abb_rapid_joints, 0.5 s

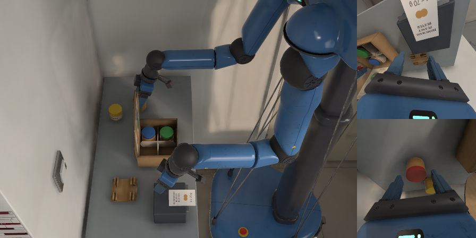R joints -9 11 80 0 -71 2, 577 -141 60, 34 5 -94, -12 99 0, 74. L joints 18 -9 117 13 -92 -38, 428 276 133, 32 -13 -94, 38 92 0, 59. Torso joints 783. Base. Camera 317 959 1370, 5 -61 -79, -100 -9 0
T_ROB_R: MoveAbsJ [-8.7,11.1,80.4,-0.5,-71.2,1.6], vmax, fine, tool0;
T_ROB_R: g_MoveTo 73.9;
T_ROB_L: MoveAbsJ [18.0,-9.5,116.9,12.9,-91.8,-38.2], vmax, fine, tool0;
T_ROB_L: g_MoveTo 59.1;
Set_torso [782.7];
Set_base [0.0,0.0,0.0];

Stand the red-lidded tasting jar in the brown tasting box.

T_ROB_R: MoveAbsJ [-8.7,11.5,78.8,-0.5,-70.0,1.7], vmax, fine, tool0;
T_ROB_R: g_MoveTo 74.8;
T_ROB_L: MoveAbsJ [18.0,-9.5,116.8,12.9,-91.8,-38.2], vmax, fine, tool0;
